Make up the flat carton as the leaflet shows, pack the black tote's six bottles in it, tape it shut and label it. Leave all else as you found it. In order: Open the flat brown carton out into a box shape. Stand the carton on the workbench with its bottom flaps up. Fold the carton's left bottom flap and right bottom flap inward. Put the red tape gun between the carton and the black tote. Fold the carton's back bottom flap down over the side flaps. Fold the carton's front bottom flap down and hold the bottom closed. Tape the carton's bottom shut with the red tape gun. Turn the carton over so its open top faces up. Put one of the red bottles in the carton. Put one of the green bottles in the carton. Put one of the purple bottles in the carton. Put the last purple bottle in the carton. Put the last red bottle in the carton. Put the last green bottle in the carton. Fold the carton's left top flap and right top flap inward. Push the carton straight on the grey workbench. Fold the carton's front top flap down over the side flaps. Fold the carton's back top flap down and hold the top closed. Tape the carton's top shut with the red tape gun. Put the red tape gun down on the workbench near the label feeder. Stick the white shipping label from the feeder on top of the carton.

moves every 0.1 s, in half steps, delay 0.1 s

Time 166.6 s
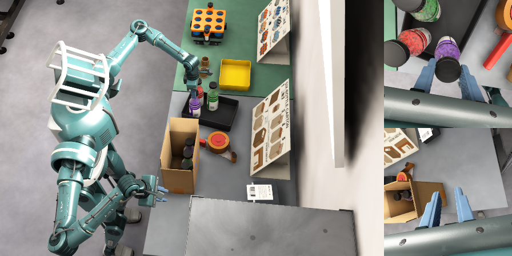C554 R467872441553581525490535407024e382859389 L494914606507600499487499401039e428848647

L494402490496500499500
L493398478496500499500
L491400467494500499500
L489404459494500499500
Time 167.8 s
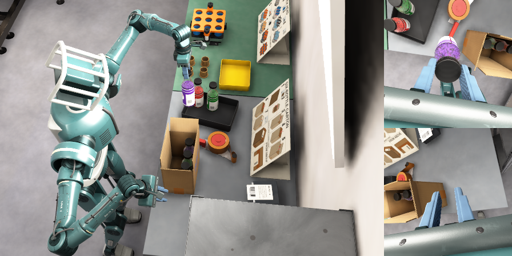C554 R467872441553581525490535407024e382859389 L486853579509598485487486402039e432826637

L480446414e520456455
L480460407e522458449
L479474403498500500500e522460446
L478488399e525466444
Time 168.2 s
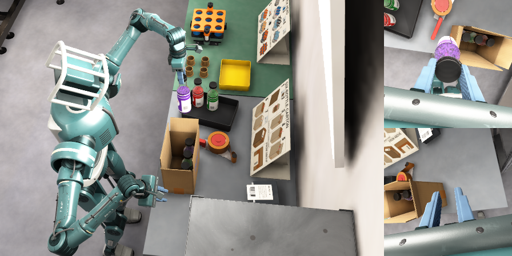C554 R467872441553581525490535407024e382859389 L481844559509598483487484402039e437817626

L478498399500500500500e526468438
L480502399e526470432
L480502399500500500500e522472427
L480504399e519474424
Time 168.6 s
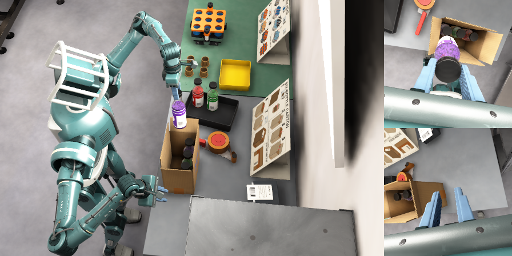C554 R467872441553581525490535407024e382859389 L477844536509598483487485402039e442810611

L480504399502500500500e518476420
L479502401e515478415
L480502407e510484420
L484502425500500498500e505490433
